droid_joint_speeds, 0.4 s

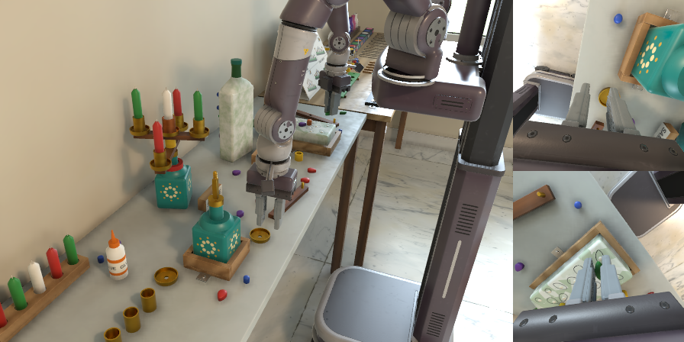R joints -15 35 34 121 0 -11 -45, 293 -128 113, 1 0 -100, -86 51 -1, 13. L joints 56 40 42 84 1 13 -143, 268 492 89, 1 1 -100, 100 7 1, 28. Torso joints 812. Base. Camera -3 1253 659, 32 -81 -49, -92 -38 2

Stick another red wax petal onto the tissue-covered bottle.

[0.00, 0.00, 0.00, 0.00, 0.00, 0.00, 0.00, 0.91, 0.24, 0.43, -0.31, -0.53, 0.02, 0.44, -0.30, 0.71, 0.000, 0.000, 0.000, 0.000]
